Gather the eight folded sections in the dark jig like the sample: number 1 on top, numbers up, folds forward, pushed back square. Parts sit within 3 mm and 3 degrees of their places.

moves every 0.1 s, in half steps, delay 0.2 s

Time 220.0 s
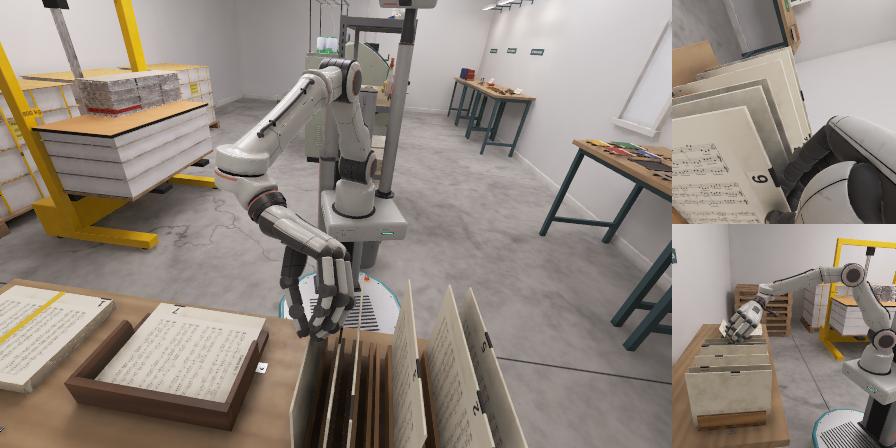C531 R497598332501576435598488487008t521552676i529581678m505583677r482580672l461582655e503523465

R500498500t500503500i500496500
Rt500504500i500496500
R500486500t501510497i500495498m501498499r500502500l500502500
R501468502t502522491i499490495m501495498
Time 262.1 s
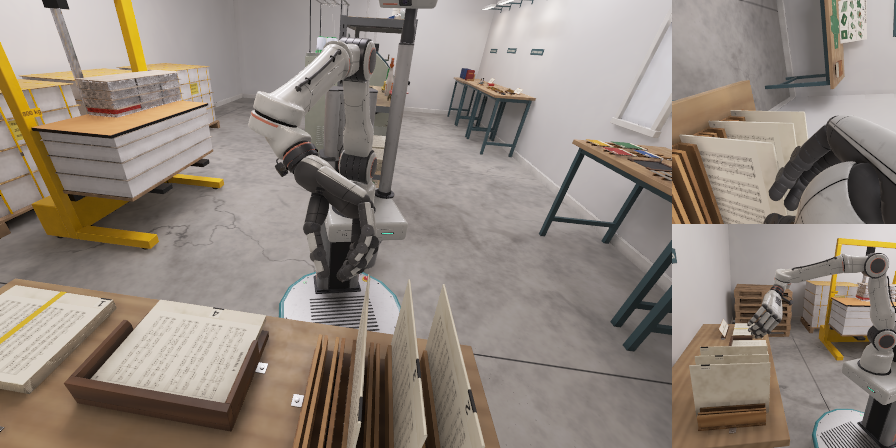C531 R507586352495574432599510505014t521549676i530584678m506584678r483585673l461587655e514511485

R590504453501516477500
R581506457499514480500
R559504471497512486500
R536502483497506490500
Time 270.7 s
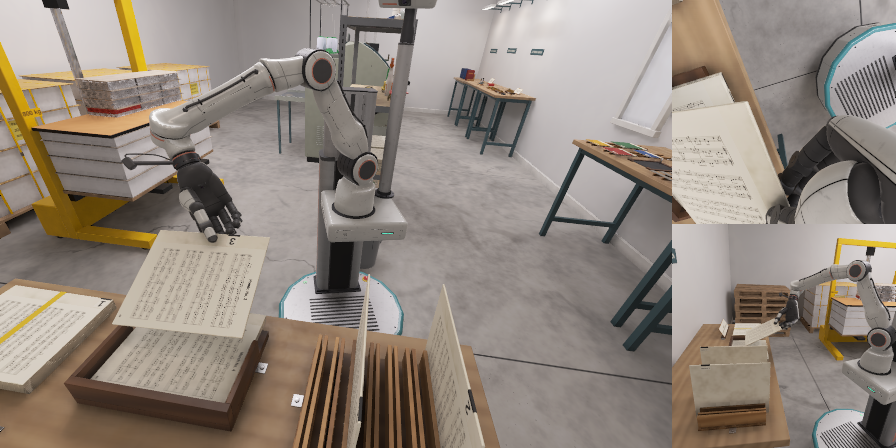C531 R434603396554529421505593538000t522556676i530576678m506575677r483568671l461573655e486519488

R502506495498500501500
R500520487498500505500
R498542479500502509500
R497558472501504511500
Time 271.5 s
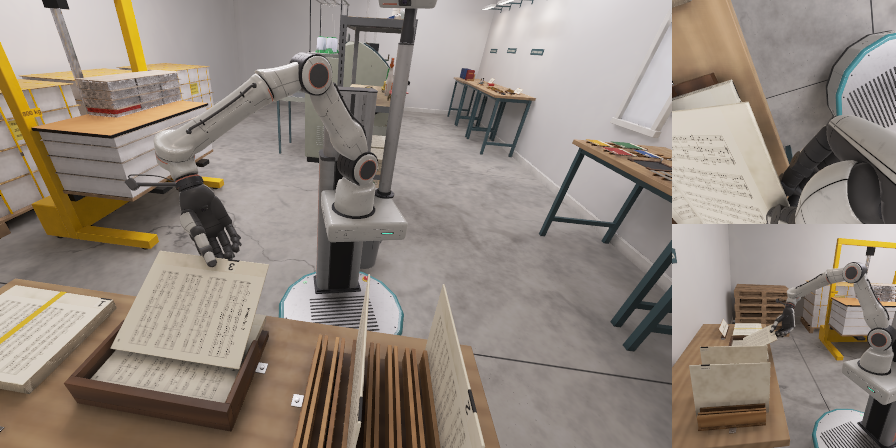C531 R433618391551532420499593536000t521557676i528576678m505575677r483567671l461573655e483522484

R504586512483502502500
R502572508486502503500t502529487r501496498
R502550504492502502500
R501528502
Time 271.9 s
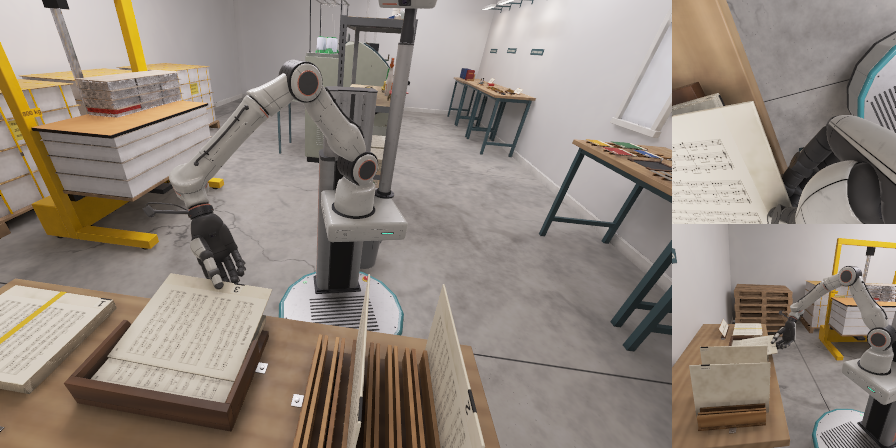C531 R433637392551522417498597525000t520556676i528575678m505576678r482570672l461573655e477526483

R501510502
hold
R502498499i500482492r501493497
hold
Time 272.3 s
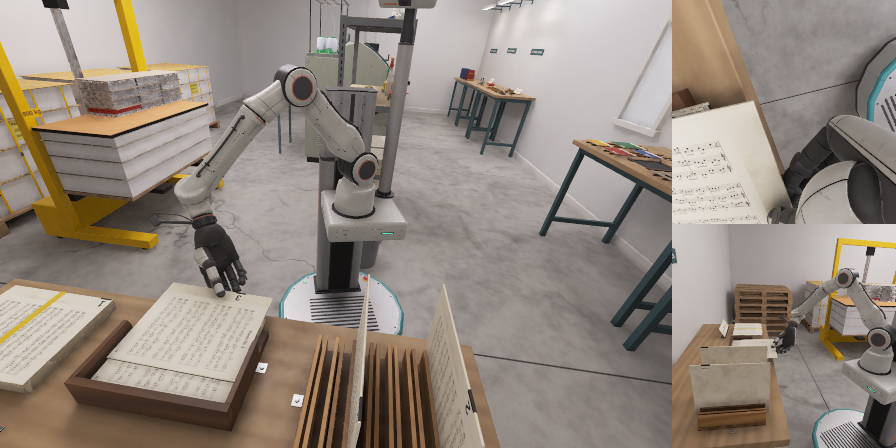C531 R433643392550521416497597522000t520556676i528574678m505576678r482571673l461573655e473529482

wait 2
Rt501515495i499491497m501496498r501496498
R501500502t500501500i499500500m500499500r500501500
Rt500499500i500501500m500501500l500501500
R503502501t500499500i500501500m500501500r500502500l500502500
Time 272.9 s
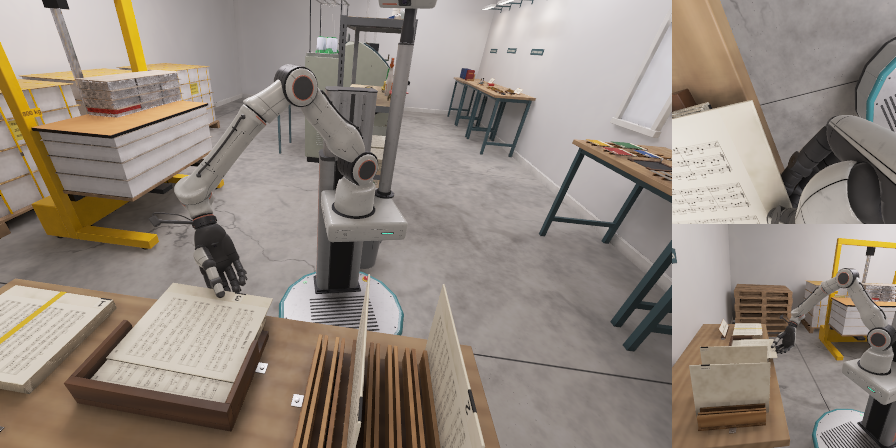C531 R433643392550521416497597523000t520556676i531574678m506577678r482571673l461573655e473529482

Rt500498499i500502499m500502499r500503500l500503500
R504500503t500498499i500502499m500502499r500504500l500504500
R503498510504504498500t500493500i500509499m500506499r500510500l500508500
R503498519506508495500t501495501i499508500r500510500l500509500
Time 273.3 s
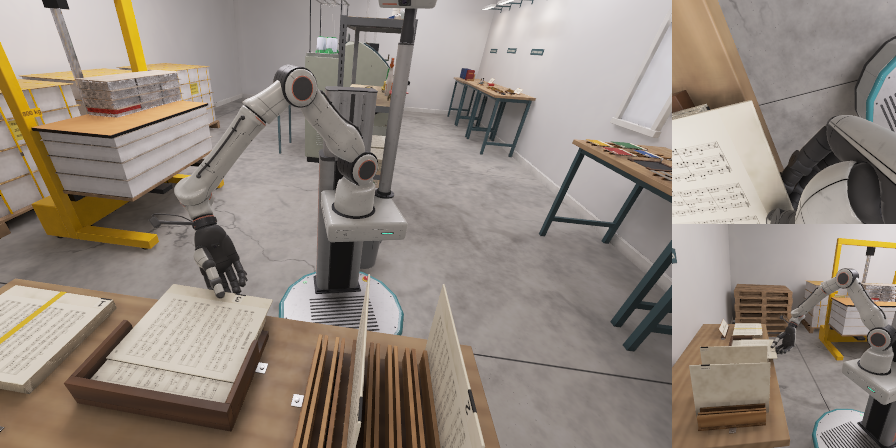C531 R433644392550521416497597523003t520553676i531577678m505579678r482574673l461576655e473530481

R507496530509512486500t501498501i499506501r500508500l500509500
R509494538513516482500m500501500
R509484529515520481500i500499500m500499500
R507476514516522478500
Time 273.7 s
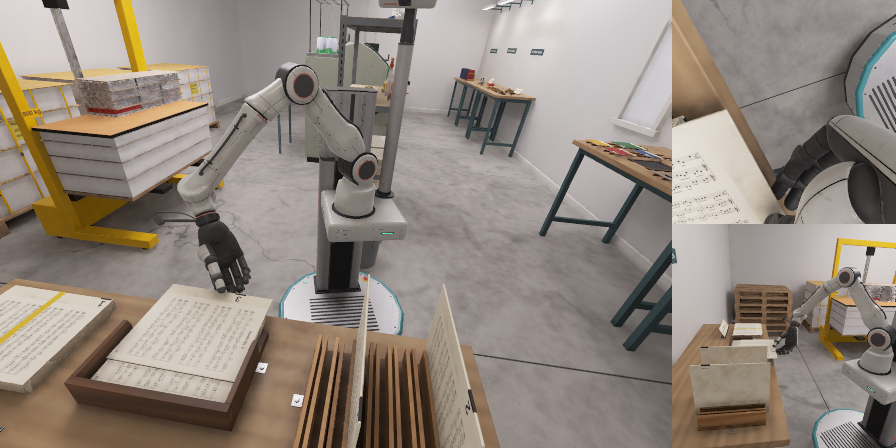C531 R434644397545522413507596528015t521548677i530585678m505585678r482584673l461586655e474528483

R506474503516522478500
R506478495514518479500
R502486474515520476500
R496494454516520478500
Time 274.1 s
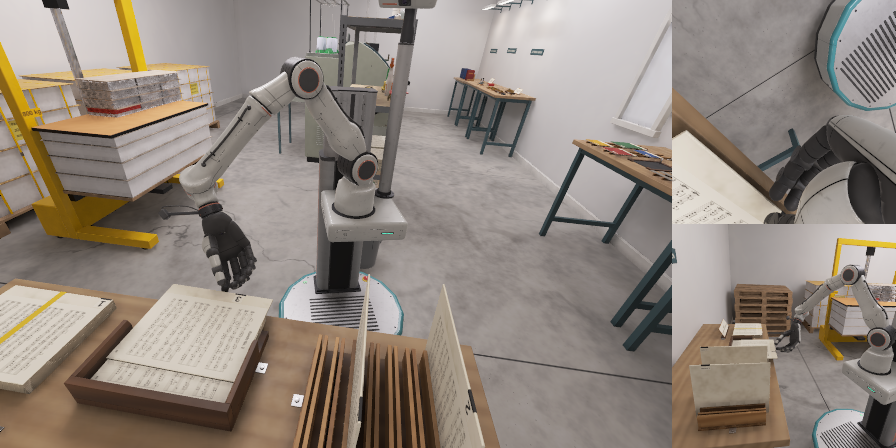C531 R434639400533527410527589536013t521549677i530584678m505584678r482585673l461587655e477525486

R494498446514520479500
R495498451510518481500
R495498460509512486500
R498498470505506493500
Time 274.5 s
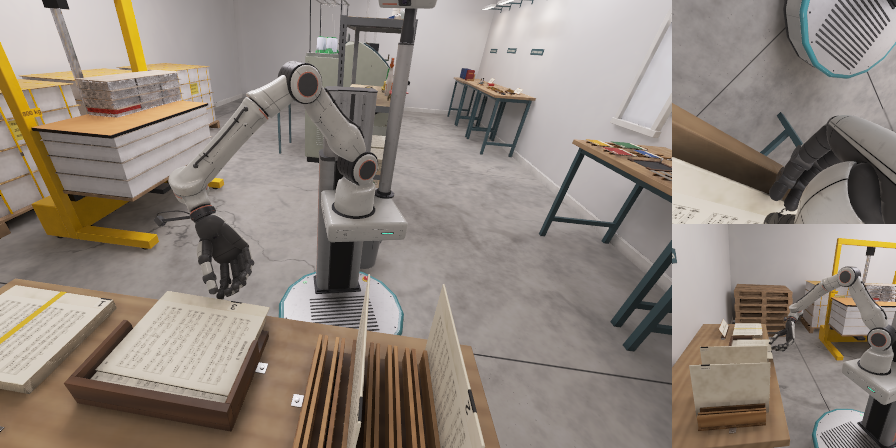C531 R433638390524533409547578540013t521549677i530584678m505584678r482585673l461587655e476527482

R501498484501504497500
R500498496
hold
Ri500499500
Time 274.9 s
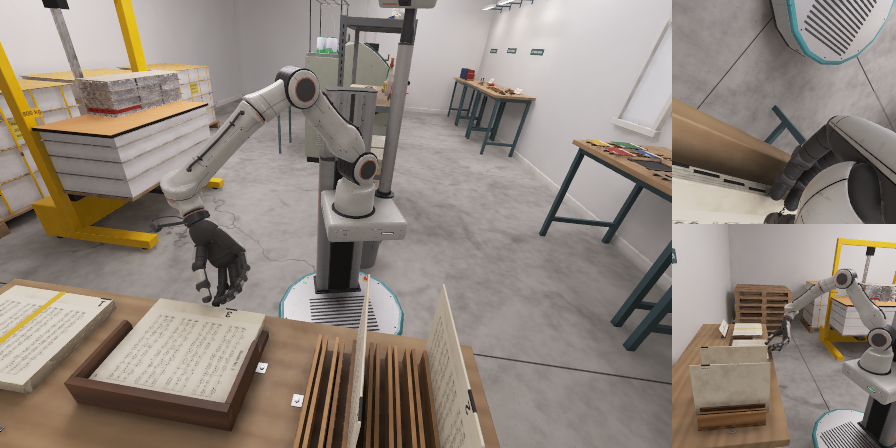C531 R432638385521535409554574541014t521549677i530585678m505584678r482585673l461587655e475530478

R502496499
R503488505499502498500
R507478514502506495500i500498500
R519464519507510492500i500499500
R532450515511512490500
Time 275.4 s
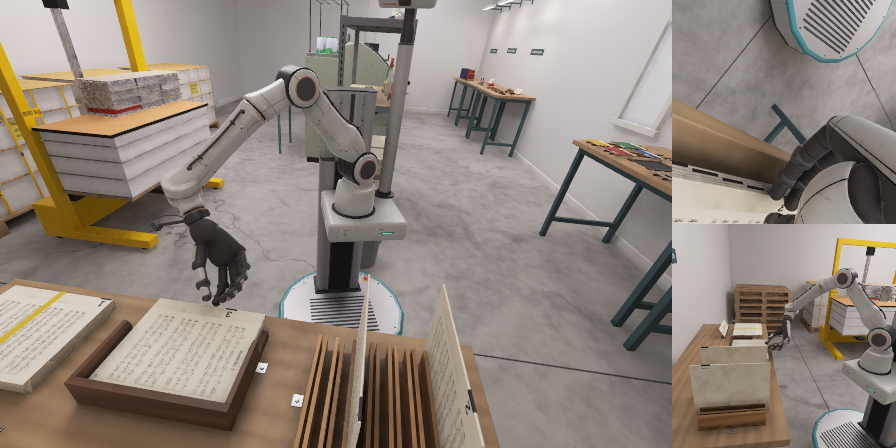C531 R432637385520535409555573540013t521549677i530584678m505584678r482585673l461587655e475530478

R554442494513514491500
R573440475515518490500
R582440463515518490500
R584438463514516488500
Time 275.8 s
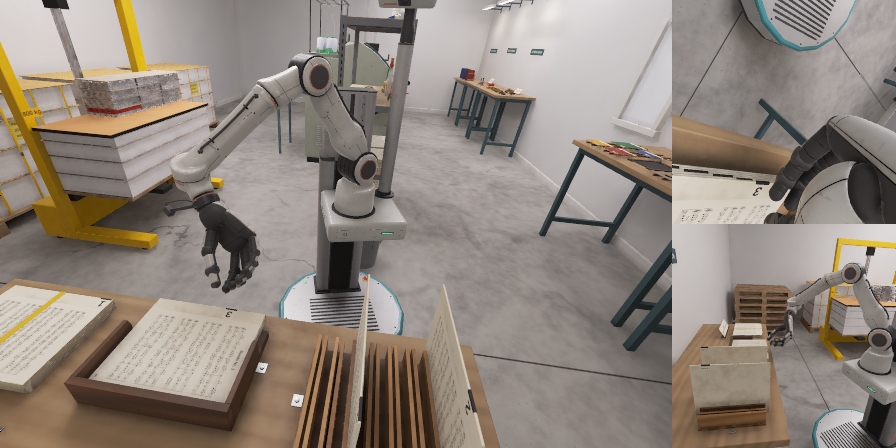C531 R441626386513542410564565540013t521549677i530583678m505584678r482585673l461587655e484522482

R584436463515516485500
R582436463515518485500
R582436463513518486500
R584436463512516485500
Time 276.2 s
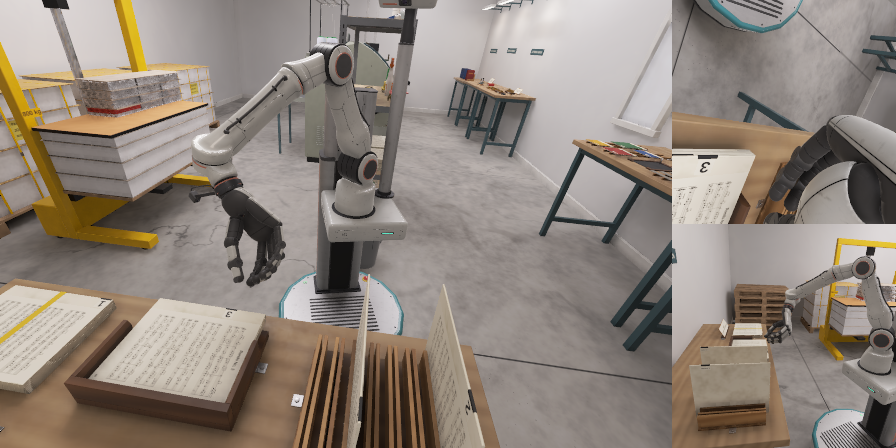C531 R459614378504552414576554536013t521549677i530583678m505584678r482585673l461587655e498515485

R582438462512516485500
R582438462512516485500
R582440463510516484500
R582442462509516482500
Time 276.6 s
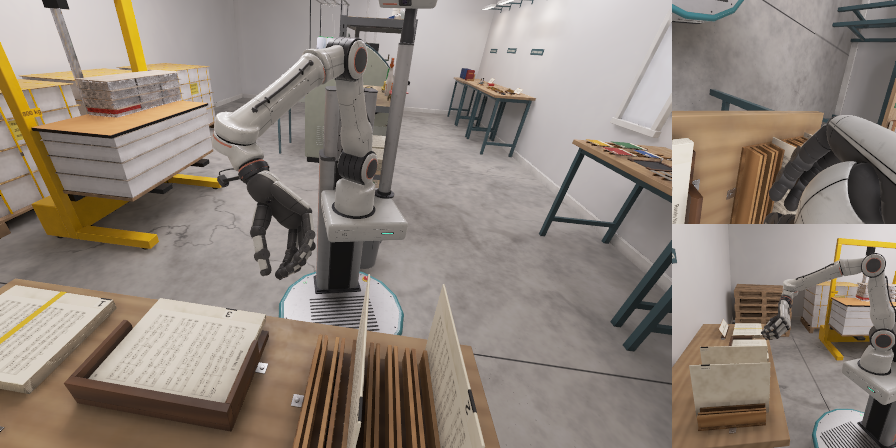C531 R477600370497561420586542529013t521549677i530583678m505584678r482585673l461587655e507511488

R585448460509516482500
R589454458509516482500
R591466459508516480500
R592474456506516481500
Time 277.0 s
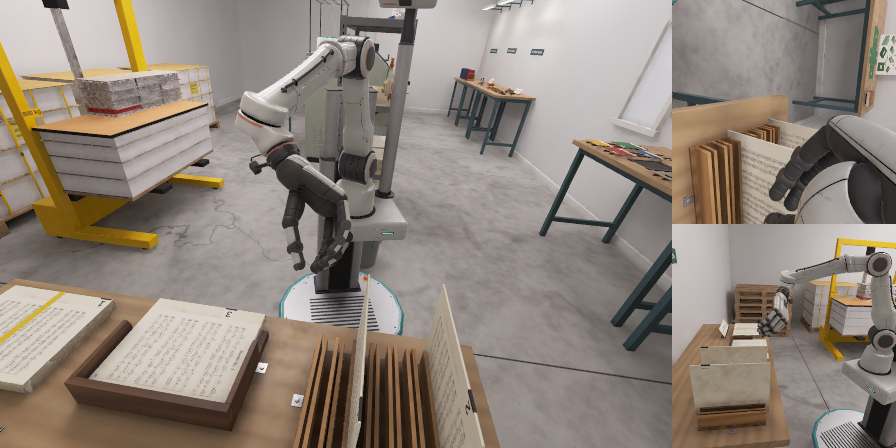C531 R495589362495567426594529520013t521549677i530583678m505584678r482585673l461587655e513510489

R596484454505516479500
R597492456505516479500
R597500456503516480500
R595502457501516481500
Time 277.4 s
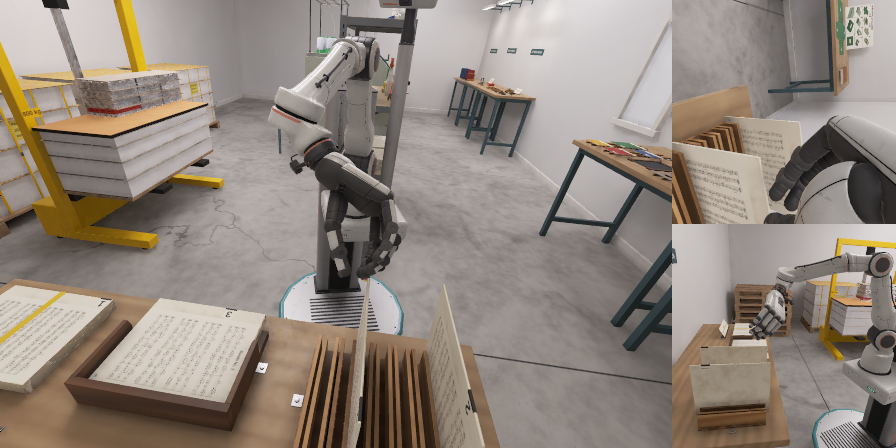C531 R516584352496573432599514508013t521549677i530583678m505584678r482585673l461587655e516510487

R595504457501516481500
R593504458500514479500
R588504461499514480500
R579504465498512483500
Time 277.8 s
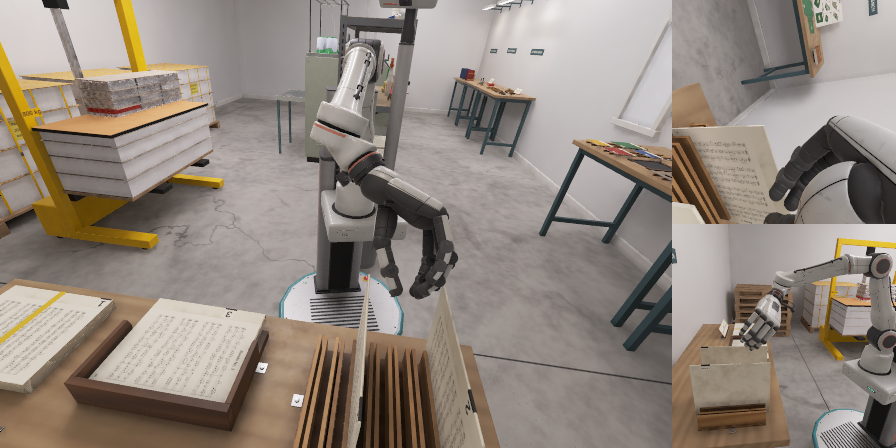C531 R538585343497576435600500495013t521549677i530583678m505584678r482585673l461587655e520512482

R559502474498508488500
R535502484498506492500
R512498493
hold
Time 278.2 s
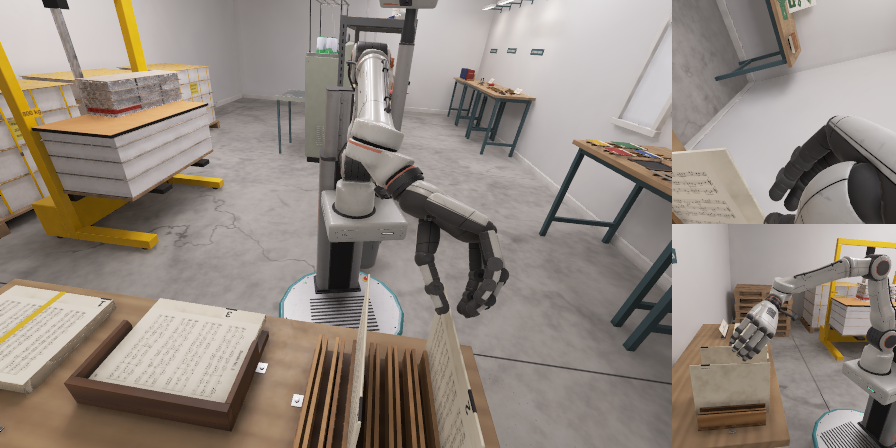C531 R553586336500577436599489487013t521549677i530583678m505584678r482585673l461587655e523513478

R498498501
hold
hold
hold
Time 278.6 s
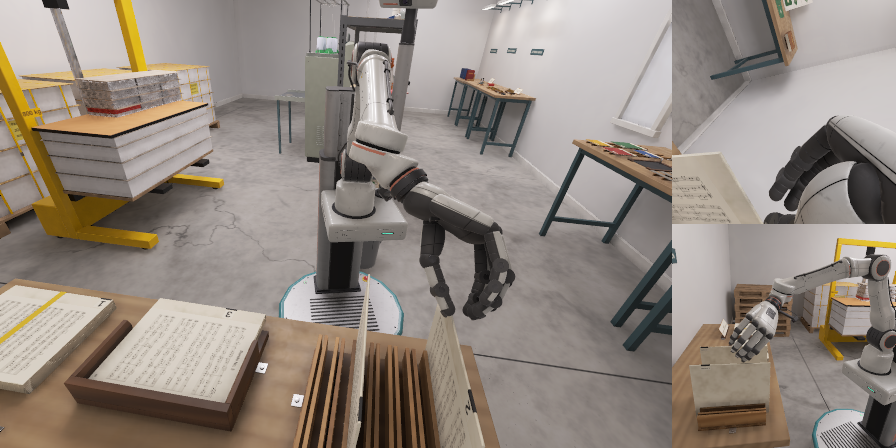C531 R554586335500576435598488486013t521549677i530583678m505584678r482585673l461587655e523513478

R497500504
R496500505
hold
hold
R498498501
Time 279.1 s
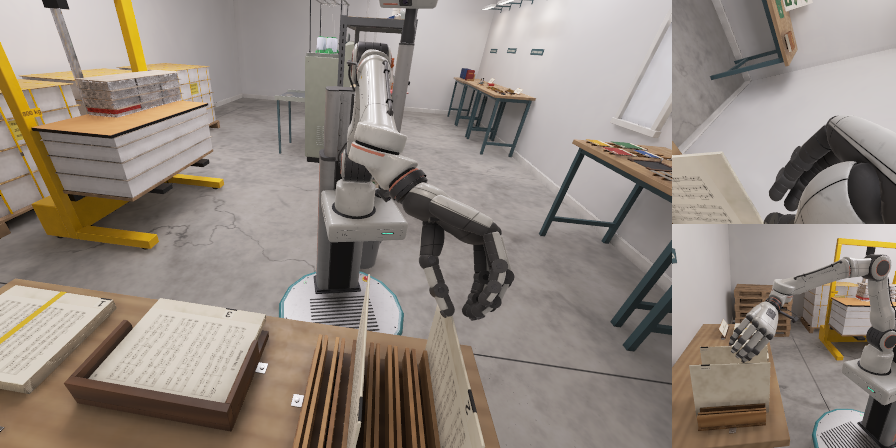C531 R554586336500576435598488486013t521549677i530583678m505584678r482585673l461587655e523513478

hold
R498504496
R497516486
R497530472
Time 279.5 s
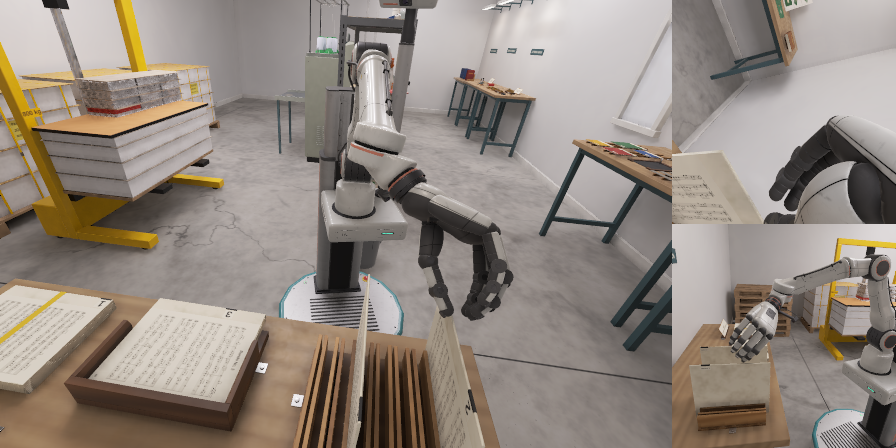C531 R554586335500576435598488486013t521549677i530583678m505584678r482585673l461587655e523513478

R496540462
R496540462
R498532470
R498520483
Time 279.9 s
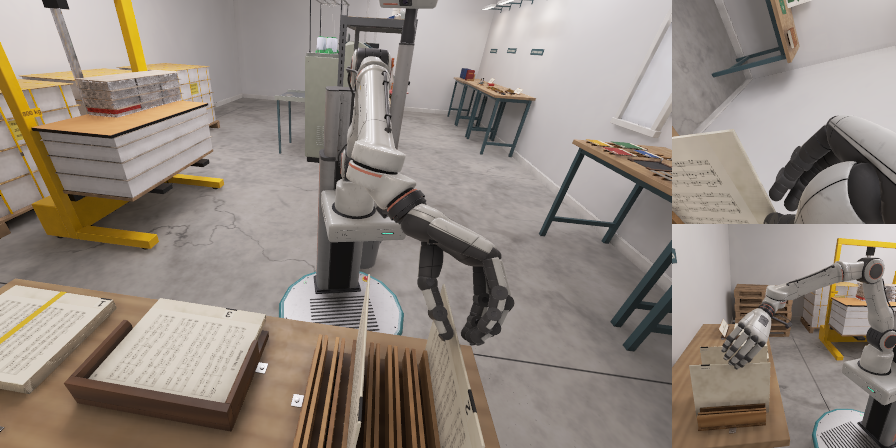C531 R553594328500576435598488486013t521549677i530583678m505584678r482585673l461587655e523517471

R500506496
hold
hold
hold
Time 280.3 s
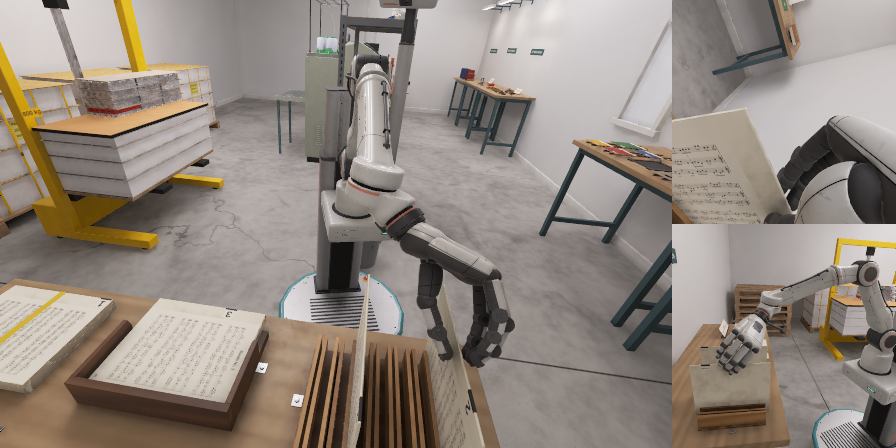C531 R553598324500576435598488486013t521549677i530583678m505584678r482585673l461587655e523520465

hold
R498498501t500503500i500497500m500498500r500497500l500498500
Rt500505500i500494500m500496500r500495500l500496500
R498500501t500505500m500495500r500495500
R500500500t500505500i500494500m500495500r500495500l500496500
R499500498t500505500i500494500m500495500r500495500l500496500
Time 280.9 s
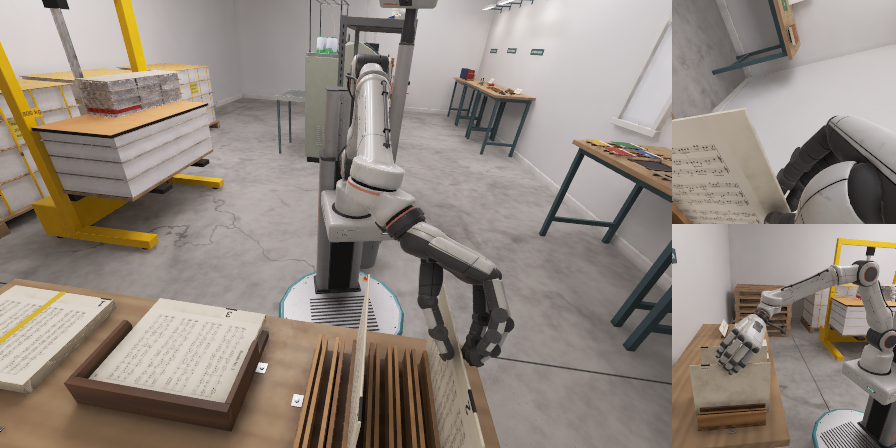C531 R553598324500576435598488486008t521552677i530581678m505582678r482582673l461586655e523520465

Rt500499500m500499500r500495500l500496500
Rt501512496i499494497m500498499r500495500l500493500
R498498501t503525490i499489494m501495497
R498486501t504534485i499484492m501492496
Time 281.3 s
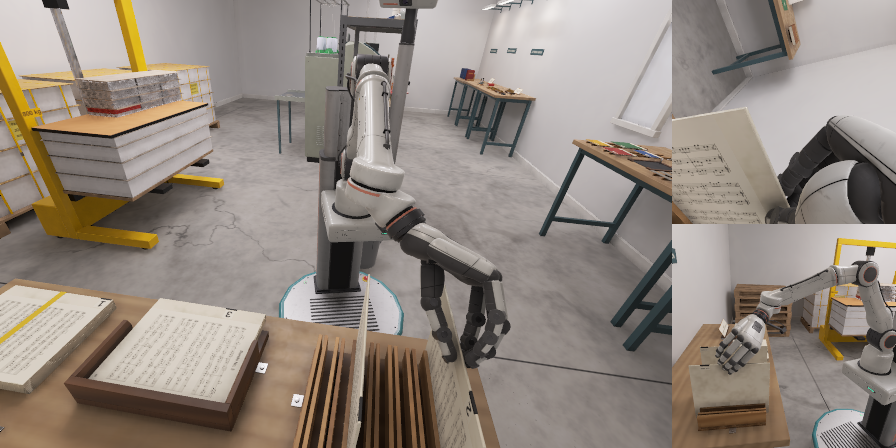C531 R553598324500576435598488486001t521554677i530576679m505578678r482576673l460580655e523520465

R498466501
R499434503t504530487i498482492m500490495r500499500
R499406503
R500390500
